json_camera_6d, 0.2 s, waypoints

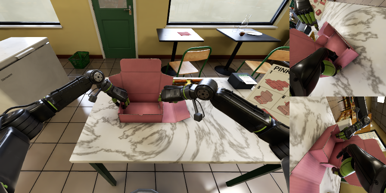R 108 23 603, -5 22 97, -100 -8 -3, 21, tips 16 22 124, 15 71 125, 7 44 74, -10 40 65, -21 40 59. L -135 56 663, -8 61 79, -99 -12 -1, 5, tips 16 -40 124, 23 -61 124, 7 -59 125, -10 -43 56, -22 -42 51. Base. Camera 547, 0 -72 -69
{"right": {"position": [0.108, 0.023, 0.603], "rotation": [-0.071, 0.972, -0.225, -0.996, -0.081, -0.034], "gripper": 0.021, "thumb": [0.016, 0.022, 0.124], "index": [0.015, 0.071, 0.125], "middle": [0.007, 0.044, 0.074], "ring": [-0.010, 0.040, 0.065], "little": [-0.021, 0.040, 0.059]}, "left": {"position": [-0.135, 0.056, 0.663], "rotation": [-0.088, 0.783, -0.616, -0.993, -0.116, -0.006], "gripper": 0.005, "thumb": [0.016, -0.040, 0.124], "index": [0.023, -0.061, 0.124], "middle": [0.007, -0.059, 0.125], "ring": [-0.010, -0.043, 0.056], "little": [-0.022, -0.042, 0.051]}, "base": [0.000, 0.000, 0.000]}

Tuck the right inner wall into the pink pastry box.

{"right": {"position": [0.134, 0.015, 0.584], "rotation": [-0.072, 0.939, -0.336, -0.987, -0.115, -0.110], "gripper": 0.020, "thumb": [0.015, 0.022, 0.124], "index": [0.015, 0.072, 0.125], "middle": [0.007, 0.044, 0.074], "ring": [-0.010, 0.040, 0.066], "little": [-0.021, 0.040, 0.059]}, "left": {"position": [-0.135, 0.056, 0.663], "rotation": [-0.086, 0.782, -0.617, -0.993, -0.116, -0.008], "gripper": 0.000, "thumb": [0.016, -0.057, 0.117], "index": [0.022, -0.059, 0.123], "middle": [0.006, -0.046, 0.119], "ring": [-0.011, -0.043, 0.056], "little": [-0.022, -0.042, 0.051]}, "base": [0.000, 0.000, 0.000]}
